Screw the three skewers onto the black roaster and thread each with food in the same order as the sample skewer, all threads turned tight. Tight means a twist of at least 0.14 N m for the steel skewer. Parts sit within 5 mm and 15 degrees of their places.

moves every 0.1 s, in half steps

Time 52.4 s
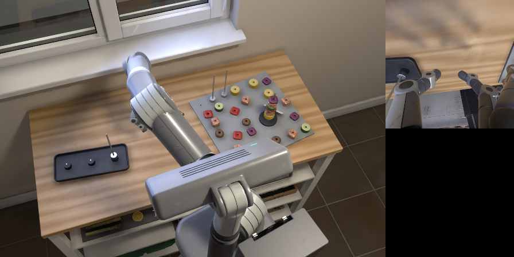C557 R460832467515594471597491523040t500467676i530624657m500530678r470621660e473717406

R564484545513402504500t500504500i500501500m500495500
R563486542511400505500t500505500m500494500
R563484542510400507500t500505500m500494500
R563484542508402508500t500505500m500495500
R565484543506402510500t500505500
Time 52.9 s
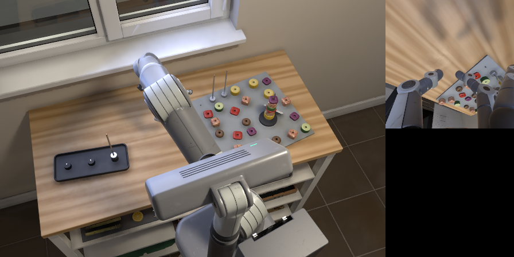C557 R478828480522597500538491592027t500473676i530625657m500523678r470620661e483704403

R565484543503404511500t500502499i500499501m500495498
R565484543501410513500t500501500i500499500m500499500
R561486542499418512500t500502500m500497499
R558488539499424510500t500504499i500498502m500493498r500502498
R558488539497428510500t500506498i500496503m500490497r500497502
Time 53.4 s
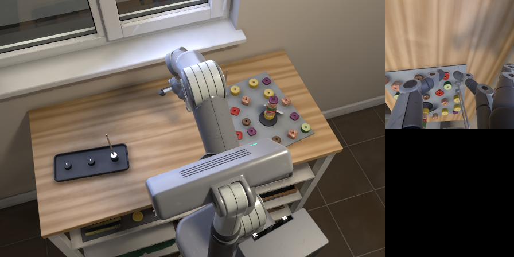C557 R493824490508599512465492593019t500476675i530620661m500518677r470620661e506694407

R559486541495430509500t500500501i500505496m500503501r500505496
R562486544494432507500t500498501r500509492
R564486547494432507500
R567486550492434506500r500505496
R566486547493444504500
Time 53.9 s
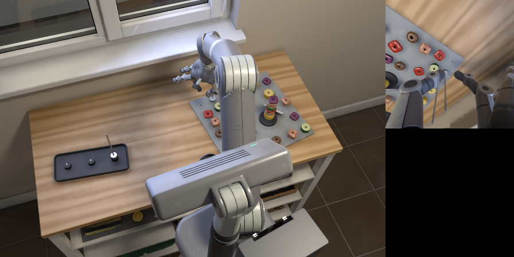C557 R513820504494600505412492547021t500476676i530624657m500521678r470624657e528697417

R550492537495462503500
R531494523498478501500
R512496510
hold
hold
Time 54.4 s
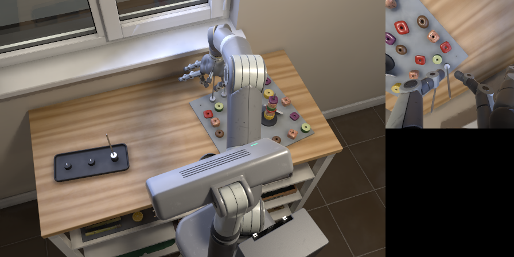C557 R518819508492600503406492534021t500476676i530624657m500521678r470625657e534701421

hold
R504512509500494500500
R509526519500488500500
R511534526500488500500
R508532529500492500500t500504500m500496500
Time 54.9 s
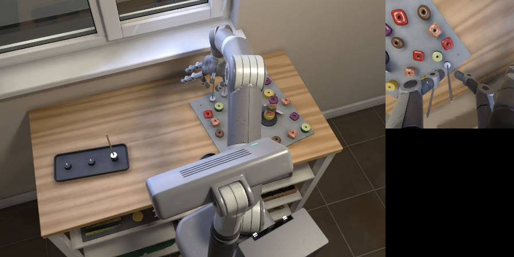C557 R520825512492600502404492527021t500476676i530624657m500521678r470625657e536705425

R507524527502496501500m500495500
R507516521502498501500t500505500m500495500
R505508512t500505500m500495500
Rt500504500m500495500
Rt500504500m500495500
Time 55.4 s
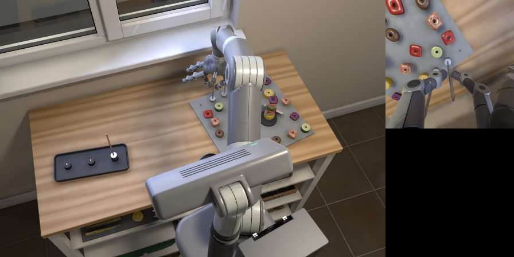C557 R521828516492600502404492526007t500483676i530624657m500513678r470625657e536711429

Rt500504500m500495500
Rt500504500m500495500
Rt500501500m500498499
R500498500t500505497i500498502m500490495r500497503
R500486500t500511495i500494505m500482491r500493506
R500472500t500514493i500493506m500478488r500493506
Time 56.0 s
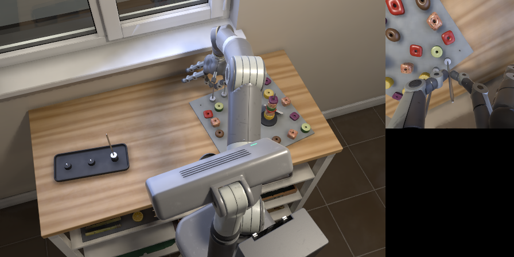C557 R521827516492600502404492526001t500486675i530622659m500510678r470622659e536710429

R496462499i500492506m500479489r500492506
R492452498t500514494i500492506m500479490r500492506
R484434498i500492506r500492506
R472420494i500492505r500492505
R446414485498496499500i500492505r500492505
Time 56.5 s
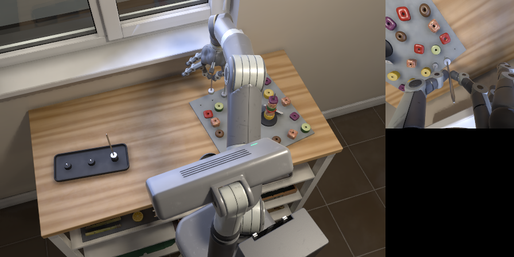C557 R518811516492600503404491526000t500486675i530610669m500510677r470610669e535703423

R420420476498490499500i500492505r500493504
R401438468501478498500i500492504m500478489r500493504
R390456461501466498500
R386472456498456499500i500496502r500495502
R387484452498450499500i500495502r500496502
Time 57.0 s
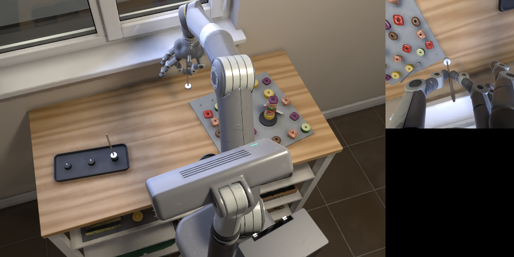C557 R490795506493600501400493500000t500486675i530599674m500509677r470600674e525697416

R386496447498446499500
R387504444499442502500r500496502
R389510442499438502500
R392512439500434500500
R395518436500432500500
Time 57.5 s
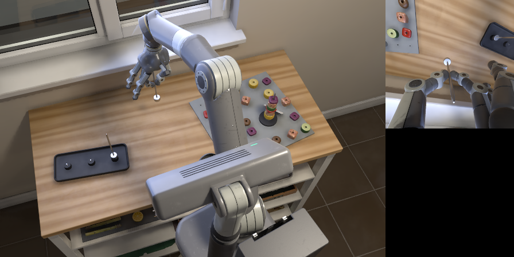C557 R459796491494600496417493445000t500486675i530595676m500509677r470595676e515698415

R397522432499432502500
R400524428499432502500
R402526427500432500500
R403530423500434500500
R406532422500436500500
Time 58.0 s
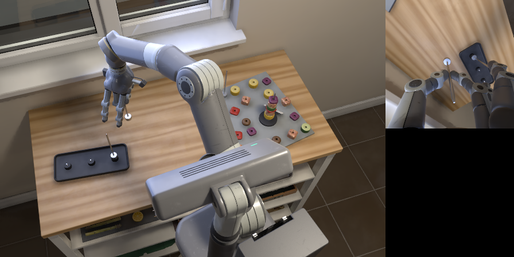C557 R433803473497600493463492408000t500486675i530595676m500509677r470595677e503702415

R410532421500440500500
R413534418499442502500
R416536414499446502500
R422536416500454500500
R432532423501464502500
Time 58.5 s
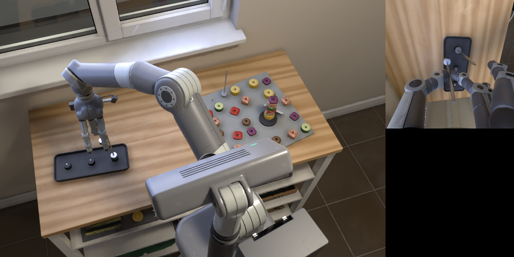C557 R406813448502600492522492403000t500486675i530595676m500509677r470595677e488710414

R445528435501472502500
R463520452500480500500
R478512467500488500500
R490506483
R499500496499500502500
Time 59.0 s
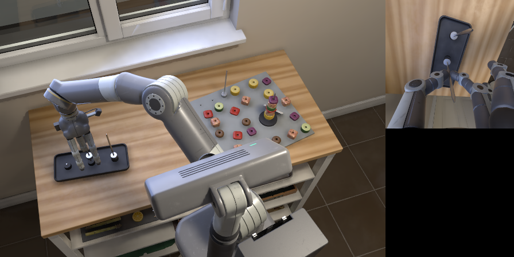C557 R397819436503600493538493408000t500486675i530595676m500509677r470595677e481713411

hold
hold
R501512496
R502522494
R501522496
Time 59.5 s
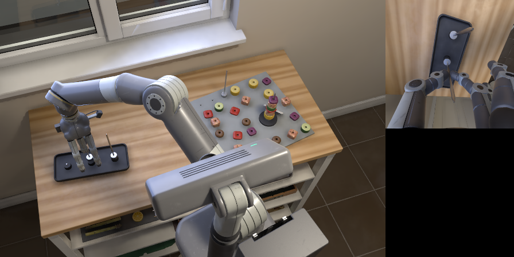C557 R397821436503600493538492408000t500486675i530595676m500509677r470595677e481714411

R500516500
hold
hold
hold
R501500498508534502500e487474463
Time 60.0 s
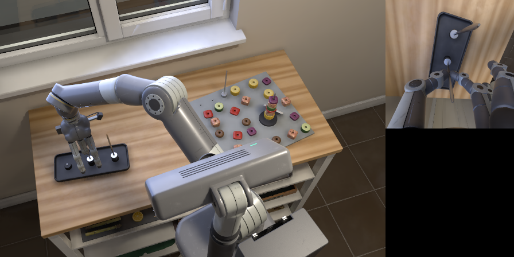C557 R397823436503600493538492408000t500486675i530595676m500509677r470595677e481715412

R501498498514570502500e480456436
R501496498512590501500
R499498502506600502500
R499498502502604501500
R500498500500604500500
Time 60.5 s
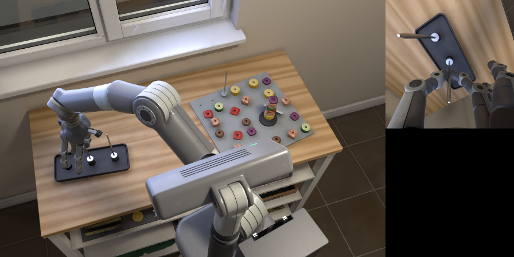C557 R396823436500600500465500406000t500486675i530595676m500509677r470595677e476708400

R500498500500606500500
R502498501500606500500
R502498501500604500500
R502498501500604500500
R500498500500604500500
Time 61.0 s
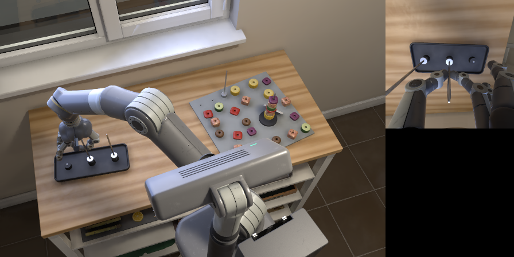C557 R396823436500600500402500481000t500486675i530595676m500509677r470595677e472707393

R500498500500604500500
R502498501500606500500m500479490
R501498498500608500500
R501498498500608500500
R501498498500610500500
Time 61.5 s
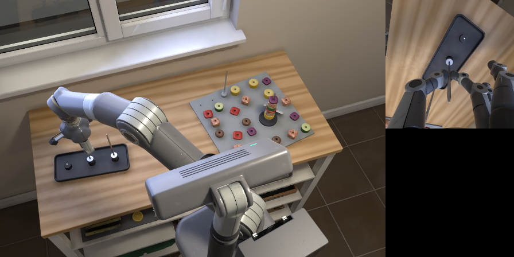C557 R396823436500600500443500582000t500486675i530595676m500509677r470595677e467707386

R501498498500610500500e479506465
R501498498500610500500
R501498498500610500500t500509496m500487494
R501498498500610500500t500501499m500498499
R500498500500592500500t500499500m500501500
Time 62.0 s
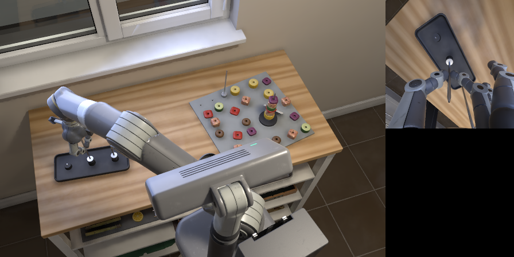C557 R397823436500600500535500594001t500486675i530595676m500510678r470595677e462709377

R500498500500552500500t500497500m500502500
R501500498500500500500t500496500m500502499
R500500500500442500500m500502499
R502500501500404500500t500499500
R502500501500392500500m500501500
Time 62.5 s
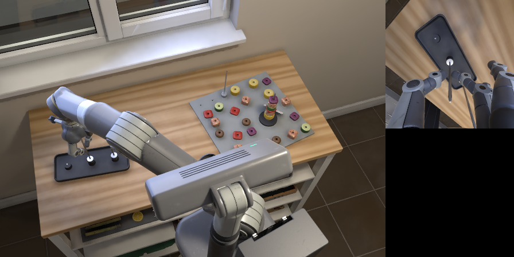C557 R396823436500600500528500596009t500482675i530595676m500514677r470595677e463708378

R500498500500390500500i500510495m500502500r500510495
R500498500500390500500t500499500i500519489r500517491
R500500500500392500500i500520488m500502500r500522486
R500500500498392499500i500518488m500502501r500518487
R499500502498390499500i500511492
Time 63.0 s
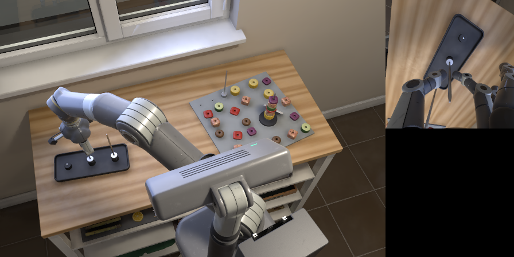C557 R396823436500600500430500571012t500481675i530617663m500516678r470617664e468707387

R499500502500392500500i500507494r500507494
R500500500500394500500r500504496
R501498498500396500500i500503498
R500500500500396500500r500502499
R502500501500396500500e511502520
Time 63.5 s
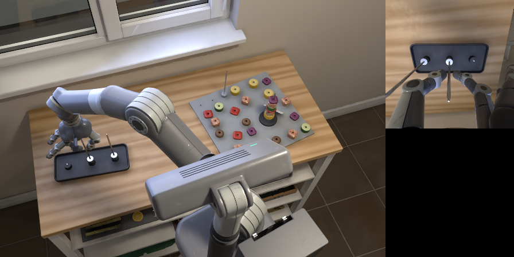C557 R396823436500600500403500475013t500481675i530625657m500517678r470624657e473707395

R502500501500398500500
R500500500500398500500
R500500500500396500500
R500500500500396500500
R502500501500398500500t500502501m500496500
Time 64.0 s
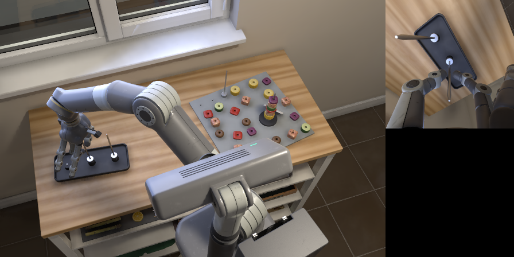C557 R396823436500600500470500405013t500481675i530625657m500517678r470625657e477708401

R502500501500398500500t500504501m500495500
R500500500500400500500t500504500m500494499
R500500500500434500500t500506500m500494500
R500500500500476500500t500506500m500495500
Rt500502500m500500499
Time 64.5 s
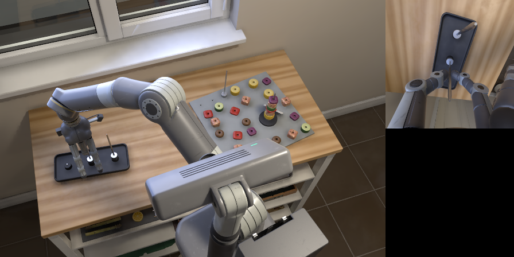C557 R396823436500600500539500408003t500486676i530625657m500512679r470625657e480710406

Rt500504498i500498501m500492496r500499501
Rt500510495i500495505m500483492r500495504
Rt500515492i500493506m500476488r500492507
R500500500500502500500t500514493i500492506r500493506
R500498500500536500500t500514493i500492506m500477489r500492506
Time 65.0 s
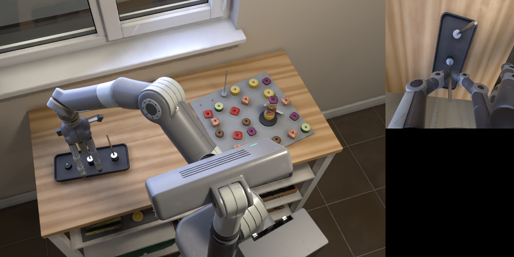C557 R396823436500600500534500406000t500488675i530616664m500511678r470617663e480710406

R502498499500578500500i500492506r500491506
R502498499500598500500i500492505r500493505
R501498498500604500500i500492505r500492505
R501498498500604500500i500492505r500492505
R501498498500602500500i500492505
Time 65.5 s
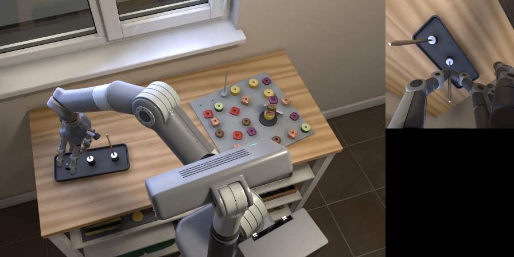C557 R396823436500600500443500418000t500487675i530604672m500510677r470604672e476708400

R501498498500602500500i500493504r500495502
R501498498500602500500
R501498498500604500500r500496502
R501498498500606500500i500498501r500495502
R501498498500608500500
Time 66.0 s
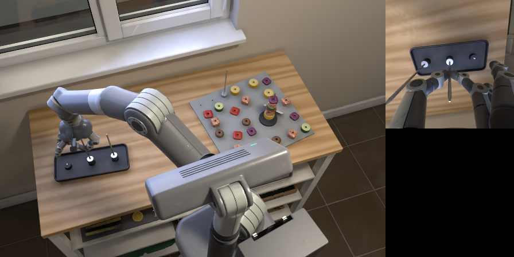C557 R396823436500600500400500506000t500487675i530598675m500510678r470597675e472707393

R501498498500608500500
R501498498500608500500e479500465
R501498498500606500500
R500498500500608500500
R500498500500608500500
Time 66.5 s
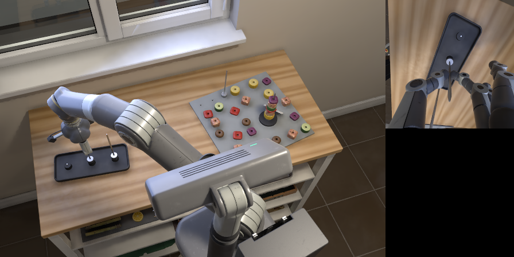C557 R397823436500600500456500590000t500487675i530597676m500510678r470595676e467707385

R501498498500606500500
R501498498500608500500
R500498500500608500500t500508497m500487495
R500498500500608500500t500501500m500499500
R500498500500588500500t500499500m500501500
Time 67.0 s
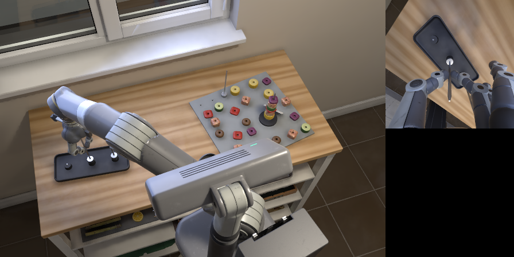C557 R397823436500600500547500588001t500486676i530597676m500511678r470595676e462709377

R500498500500546500500t500497499m500502499
R500500500500494500500t500496499m500503499
R502500501500438500500
R502500501500400500500m500502500
R502500501500390500500i500511494m500502500r500512494
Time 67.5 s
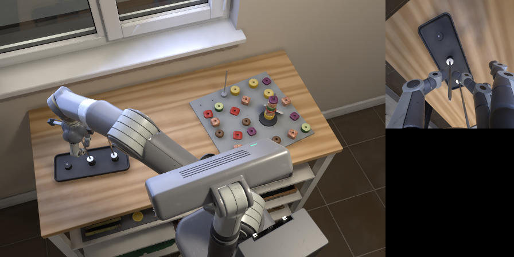C557 R397823436500600500515500599010t500482675i530598675m500515678r470596676e463708379

R500500500500392500500t500499500i500516490r500520489
R500500500500392500500t500499501i500516490r500520488
R500500500500392500500i500514490r500516489
R500498500500392500500i500512491r500510492
R500498500500392500500i500508493r500506494
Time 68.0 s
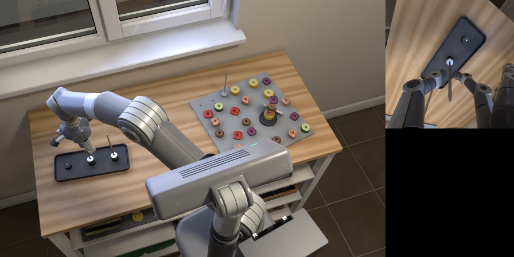C557 R396823436500600500428500570012t500481676i530619662m500516678r470621661e468707387

R499500502500392500500i500505496r500504497
R499500502500392500500
R500500500500394500500
R502500499500396500500e511502520
R502500501500398500500
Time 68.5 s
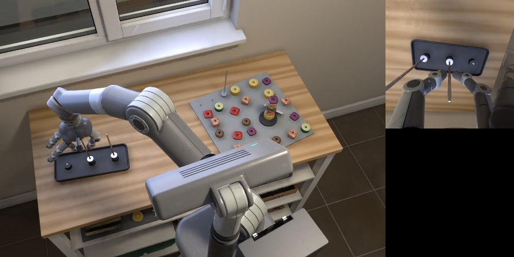C557 R396823436500600500407500463012t500481676i530624657m500516678r470625657e473707394

R500500500500398500500
R500500500500398500500
R500500500501396498500
R500500500501396498500
R500500500500398500500t500505500m500497501
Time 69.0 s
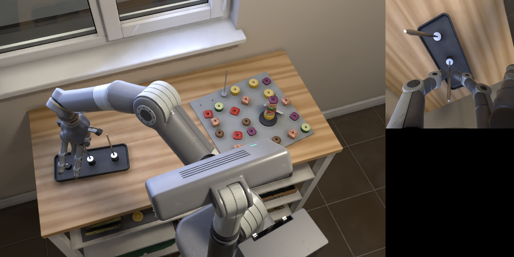C557 R396823436500600500472500404012t500481676i530624657m500516678r470625657e477708401

R502500501500398500500m500496501
R502500501500402500500t500505500m500495500
R500500500500438500500t500505500m500494500
R500500500498480499500t500501500m500494500
Rt500505498m500492497r500499501
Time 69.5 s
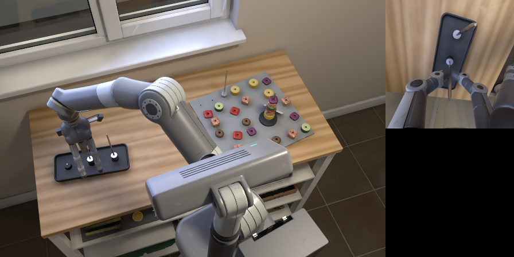C557 R397823436500600500539500408003t500486677i530624657m500512679r470625657e480710406

R501500498500500500500t500511495i500496503m500484492r500494505
R500500500t500516492i500493506m500477487r500493506
Ri500493506m500478488r500492506
Rt500517493i500492506m500477489r500492506
Rt500516493i500492506r500492506
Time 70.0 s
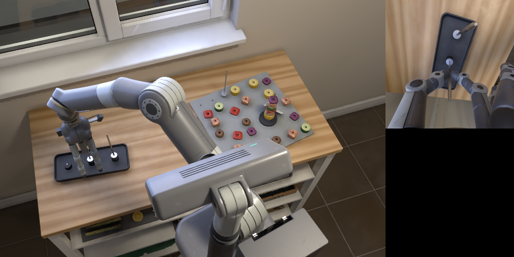C557 R397823436500600500539500408000t500487676i530616664m500510678r470615665e480710406

Ri500492506r500492505
R501496498i500492505m500477488r500492505
Ri500493504r500492505
Rr500492505
Ri500494503r500492504
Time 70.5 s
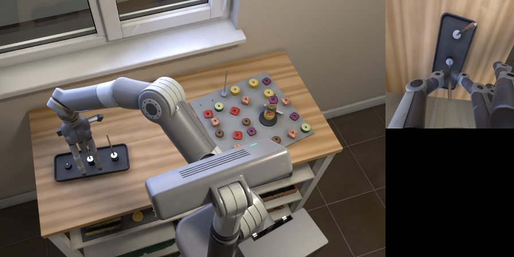C557 R397823436500600500539500408000t500487676i530604672m500510678r470602673e480710406

Ri500494503r500495502
R500496500500520500500i500494503r500497501
R501498498500562500500i500495502r500496501
R501498498500594500500
R501498498500604500500i500497501r500498501
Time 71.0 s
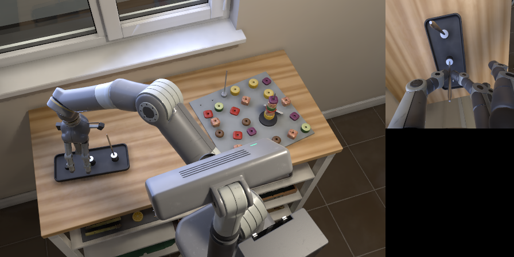C557 R397823436500600500487500401000t500487676i530596676m500510678r470594676e478709403

R501498498500602500500
R501496498500602500500
R501496498500604500500
R500498500502602501500
R500498500500602500500
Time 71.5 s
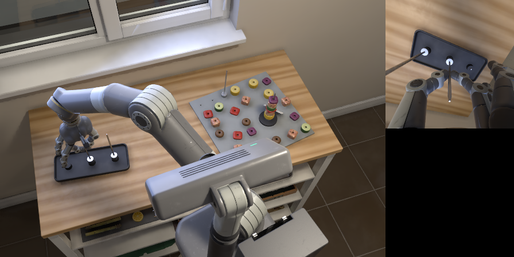C557 R396823436500600500410500457000t500487676i530595676m500510678r470595676e474707397

R500496500500606500500
R500498500500608500500
R501498498500608500500
R501496498500606500500
R500496500500606500500e479500465
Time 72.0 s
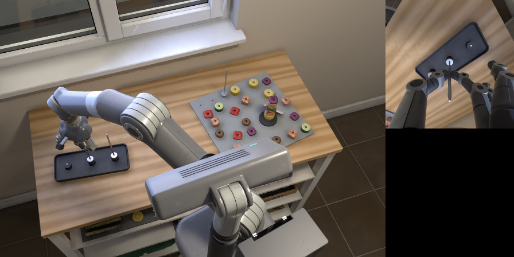C557 R396823436500600500418500557000t500487676i530595676m500510678r470594676e470707389

R500498500500608500500
R501498498500608500500
R500496500500608500500
R500498500500608500500
R501498498500608500500t500512495m500482492
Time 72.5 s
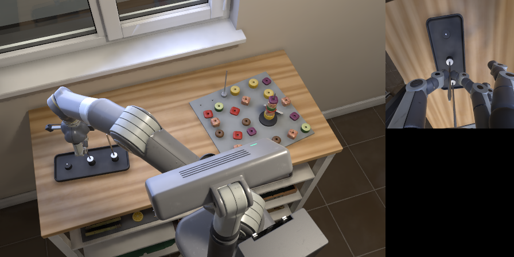C557 R396823436500600500509500600000t500487676i530595676m500510678r470594676e464708381

R501496498500608500500t500504499m500494498
R501496498500600500500t500499500m500501500
R500498500500564500500t500498500m500502500
R502500501500518500500t500496500m500502499
R502500501500460500500t500495500m500502499
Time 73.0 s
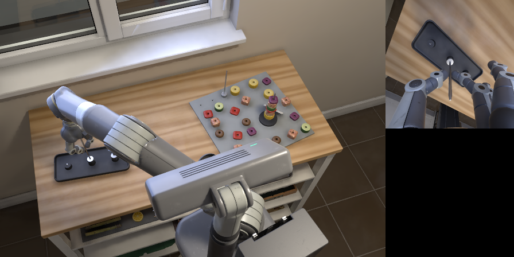C557 R396823436499600500563500578006t500485676i530595676m500514679r470594676e461709375

R502500501501412498500i500514493m500504499r500515492
R502500501501392498500i500520489m500503500r500517491
R500500500500390500500i500519488r500517490
R500498500500392500500i500515489r500516489
R502500501498392499500i500511492r500513490
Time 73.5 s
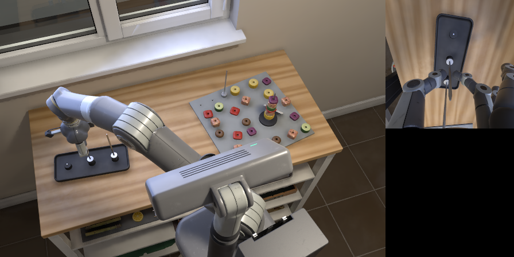C557 R396823436500600500461500592013t500481676i530619662m500517678r470619662e466707383

R500500500498390499500i500507494r500509493
R499500502500392500500i500504497
R500498500500392500500r500503497
R500498500500392500500
R500500500500394500500
